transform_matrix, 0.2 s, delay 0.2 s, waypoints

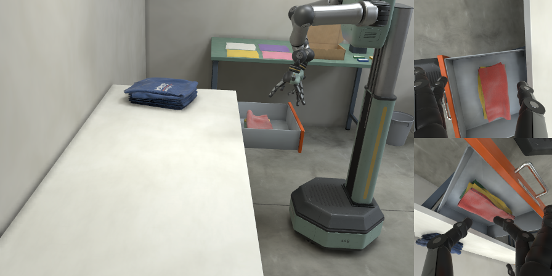R 384 -112 875, 45 19 -87, -68 71 -20, 38, tips 0 -29 145, 23 102 129, 0 27 147, -23 102 129. L 432 148 908, 25 24 -94, 96 -19 21, 126, tips 0 75 145, 23 -101 130, 0 -74 147, -23 -103 129. Base. Camera 799 2296 1625, 1 -91 -41, -100 -4 5
right matrix: -0.579 -0.679 0.452 0.384 -0.680 0.708 0.192 -0.112 -0.450 -0.196 -0.871 0.875; gripper: 0.038; thumb: 0.000 -0.029 0.145; index: 0.023 0.102 0.129; middle: 0.000 0.027 0.147; ring: -0.023 0.102 0.129
left matrix: 0.130 0.960 0.247 0.432 0.953 -0.189 0.236 0.148 0.273 0.205 -0.940 0.908; gripper: 0.126; thumb: 0.000 0.075 0.145; index: 0.023 -0.101 0.130; middle: 0.000 -0.074 0.147; ring: -0.023 -0.103 0.129
base: 0.000 0.000 0.000

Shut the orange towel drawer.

right matrix: -0.662 -0.520 0.540 0.362 -0.495 0.844 0.205 -0.113 -0.562 -0.132 -0.816 0.872
left matrix: 0.167 0.949 0.267 0.424 0.923 -0.246 0.295 0.162 0.346 0.197 -0.917 0.916; thumb: 0.000 0.076 0.145; index: 0.023 -0.103 0.129; ring: -0.023 -0.102 0.130
